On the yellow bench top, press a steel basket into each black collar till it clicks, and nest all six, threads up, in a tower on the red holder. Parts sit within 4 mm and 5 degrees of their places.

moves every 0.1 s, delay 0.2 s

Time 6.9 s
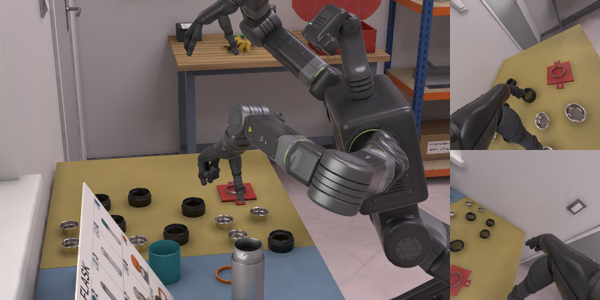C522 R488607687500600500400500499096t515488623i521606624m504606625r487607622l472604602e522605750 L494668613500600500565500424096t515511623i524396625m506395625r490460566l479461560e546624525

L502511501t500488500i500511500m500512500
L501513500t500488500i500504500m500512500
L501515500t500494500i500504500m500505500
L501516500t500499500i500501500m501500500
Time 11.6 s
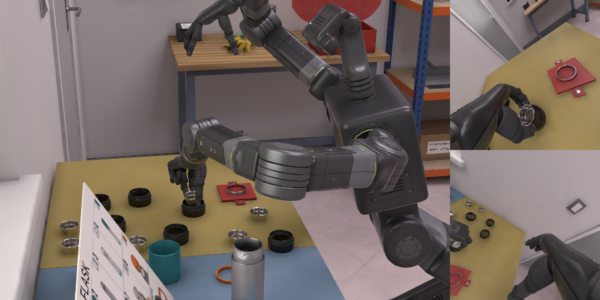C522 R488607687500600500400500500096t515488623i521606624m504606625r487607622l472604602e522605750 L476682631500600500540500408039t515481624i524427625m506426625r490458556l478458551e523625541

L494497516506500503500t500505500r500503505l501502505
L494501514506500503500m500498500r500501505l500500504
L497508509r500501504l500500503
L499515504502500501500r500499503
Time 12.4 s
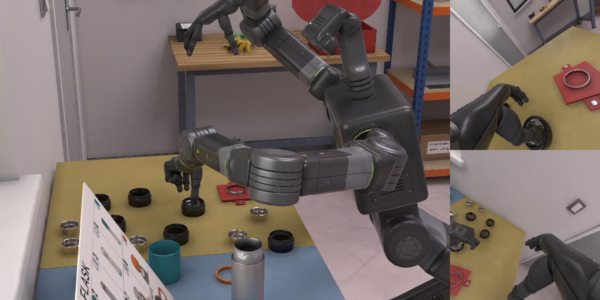C522 R488607687500600500400500500096t515488623i521606624m504606625r487607622l472604602e522605750 L473686639495599510540511409055t515489624i524418625m506418625r490460565l478461558e519630543

L501516500
L501518499
L501518499t500499501
hold
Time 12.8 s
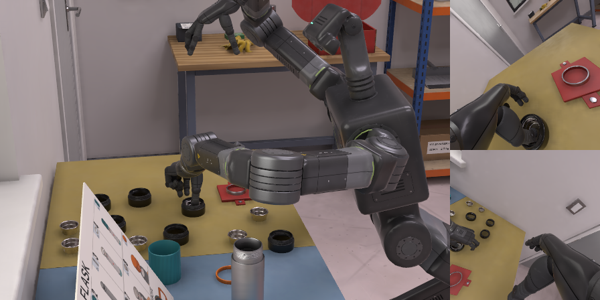C522 R488607687500600500400500499096t515488623i521606624m504606625r487607622l472604602e522605750 L473688639495599510540511409056t515489624i524418625m506418625r490460566l478461559e519630544

hold
Lt501498502
L501516498
L501508498
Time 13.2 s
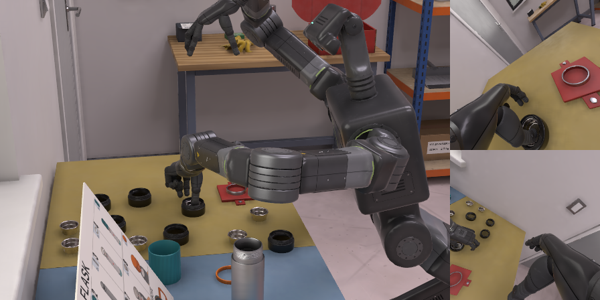C522 R488607687500600500400500500096t515488623i521606624m504606625r487607622l472604602e522605750 L473688639496600508540509409056t514490623i524418625m506418625r490460566l478461559e518629545

L501499498
L501490498
L502482499
L509476498502502501500
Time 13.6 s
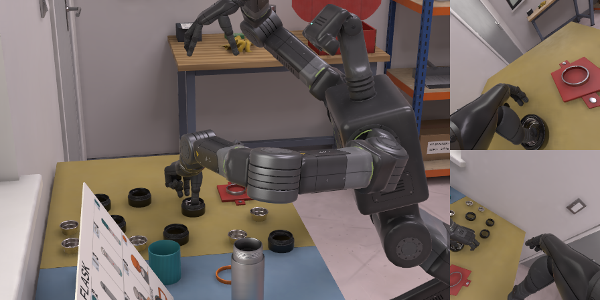C522 R487607687500600500400500500096t515488623i521606624m504606625r487607622l472604602e522605750 L472688639497600508540509409055t515488625i524418625m506418625r490460566l478461559e519630544

L517478495500504500500t500501499
L529485489498508500500e514496487
L540494485497511499500e518498483
L549499482497513499500e522503479
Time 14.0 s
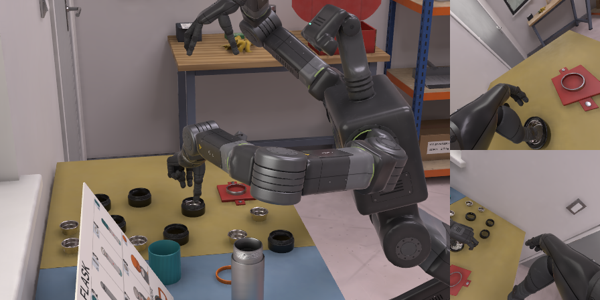C522 R488607687500600500400500499096t515488623i521606624m504606625r487607622l472604602e522605750 L477680637496599509536510407055t515488625i524418625m506418625r490460566l478461559e523627540

L553501481496514498500e523506478
L554502480496514499500e524507480
L552505481496514499500e524506481
L545512484496513499500
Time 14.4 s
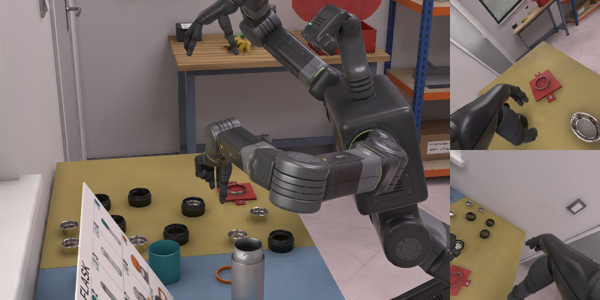C522 R488607687500600500400500500096t515488623i521606624m504606625r487607622l472604602e522605750 L494679630498600506521506402055t515489624i524418625m506418625r490460566l478461559e530628533

L536518488497510499500
L523518492498506499500
L511514496499503499500
L504508499
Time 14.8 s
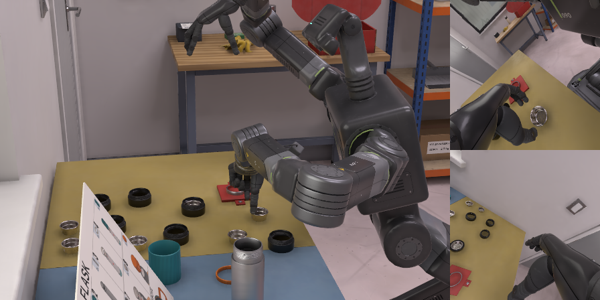C522 R488607687500600500400500499096t515488623i521606624m504606625r487607622l472604602e522605750 L514685623499600501502501400055t515489624i524418625m506418625r490460566l478461559e540633526

hold
hold
hold
Lt500494500i500506500m500505500
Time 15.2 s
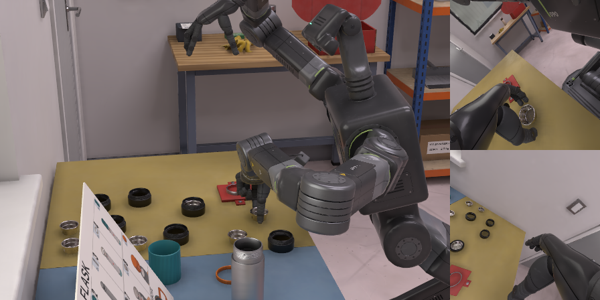C522 R488607687500600500400500500096t515488623i521606624m504606625r487607622l472604602e522605750 L516688622500600500501500400055t515489624i524418625m506418625r490460566l478461559e540634526

L500499501t500489500i500511500m500511500
Lt500496500i500504500m500505500
Lt500495500i499502500m500502500r500500499l501500499
Lt500489498i499504499m500504499r500500497l501500497
Lt501482497i499509499m500508498
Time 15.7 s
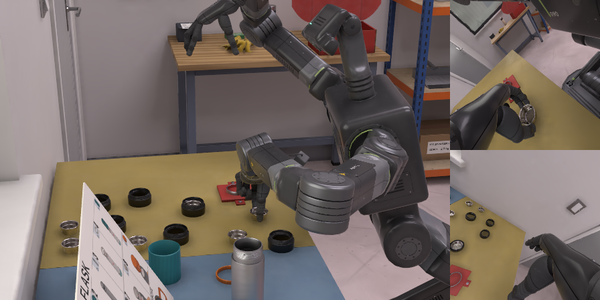C522 R488607687500600500400500499096t515488623i521606624m504606625r487607622l472604602e522605750 L516688623500600500501500400041t515482624i524426625m506425625r490460566l478461559e540634526

Lr500500497
Lt501485497i499509499m499509498r500500497l501500498
L502495496t501484497i499510499l501499498
L504488490500501500500t501484496i499510498r500500497l501499498
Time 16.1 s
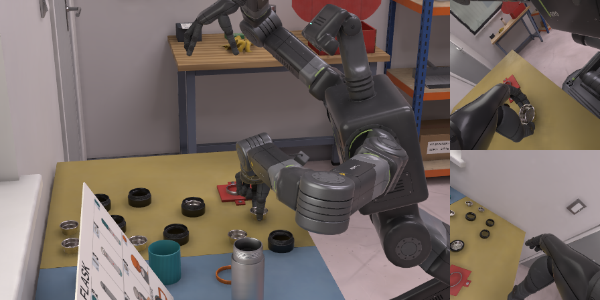C522 R488607687500600500400500499096t515488623i521606624m504606625r487607622l472604602e522605750 L516688623500600500501500400036t515478624i524427625m507426625r490460563l479461557e540634526

L508480478500502500500i499509498m500508498r500500497l500500498
L512475464500503500500
L516477453500504500500t502483496r500499497l500500498
L518485448499505500500
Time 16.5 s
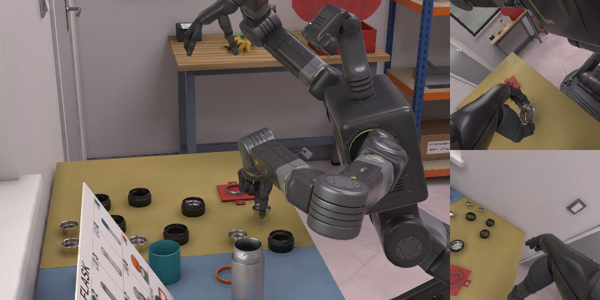C522 R488607687500600500400500499096t515488623i521606624m504606625r487607622l472604602e522605750 L518681614500600500498500400035t515478624i524428625m506427625r490460559l479460554e550636521

L517495451499505500500
L514503458499504499500r499499499l500499499
L510507470499503499500
L505508484
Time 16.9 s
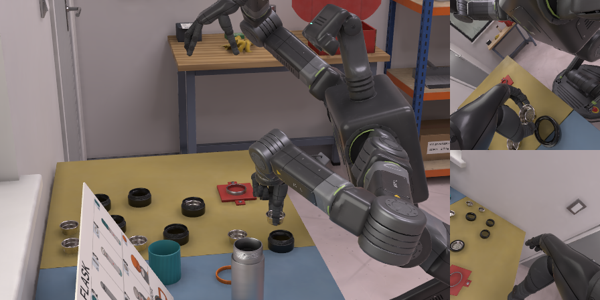C522 R488607687500600500400500499096t515488623i521606624m504606625r487607622l472604602e522605750 L525678594499600501492501400035t515478624i524428625m506427625r490459557l479460552e572644515

L502506494r500498499l500499499
L501503499
hold
hold
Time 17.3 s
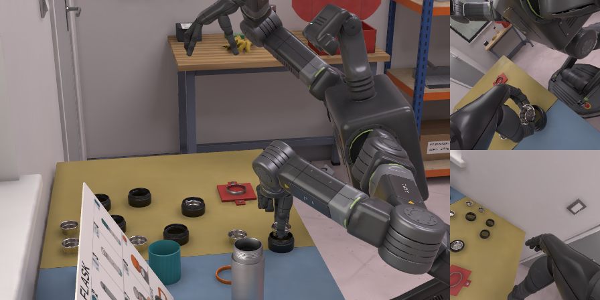C522 R488607687500600500400500500096t515488623i521606624m504606625r487607622l472604602e522605750 L526681589500600500491500400035t515478624i524428625m506427625r490458556l478459551e576646515

hold
L501500501t501492498i500504499m500504499
L500501501t499500500i500501500m500501500
L500502501t500501500i500499500m500499500
Lt500501500i500498500m500498500
L501499502501500500500t500501500i500497500m500497500
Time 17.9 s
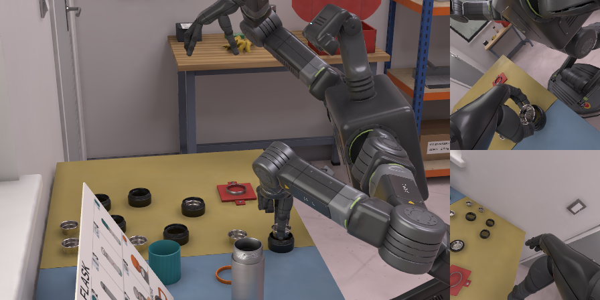C522 R488607687500600500400500499096t515488623i521606624m504606625r487607622l472604602e522605750 L526682589500600500491500400037t515480624i524427625m506427625r490457556l478458551e576646515

L502497504t500502500i500497500m500497500
L502496509503500500500t500508500i500492500m500492500r500501504l500501503
L502495515506500500500m500494500
L502497517507500499500r500502507l501502506
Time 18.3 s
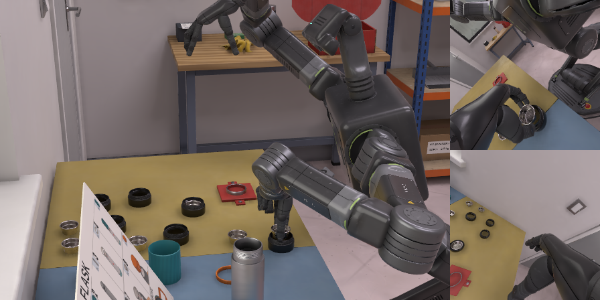C522 R488607687500600500400500499096t515488623i521606624m504606625r487607622l472604602e522605750 L526682590500600501491501400042t515481624i524425625m506424625r490457556l478458551e576646515

L502500516506500499500l500501504
L502506511504500500500r500499503l500500503
L502513505r500500502l500500502
L502517501r500500502
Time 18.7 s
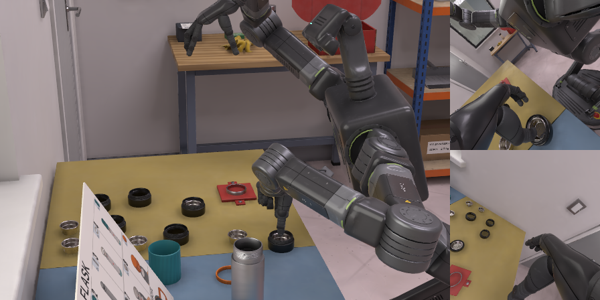C522 R488607687500600500400500500096t515488623i521606624m504606625r487607622l472604602e522605750 L527681597501599510491510401055t515488624i524418625m506418625r490459563l478460557e574646515

L501516500
L500513501l501500501
L501510501r500501501
L501511501
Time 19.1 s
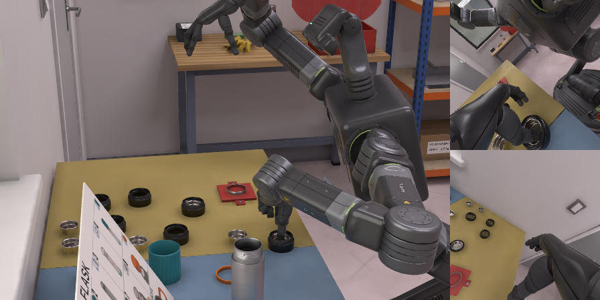C522 R488607687500600500400500499096t515488623i521606624m504606625r487607622l472604602e522605750 L527687597501599511491511401055t515489624i524418625m506418625r490459565l478460558e575647515

L501512500l500501501
L501512500
hold
Lt501500502
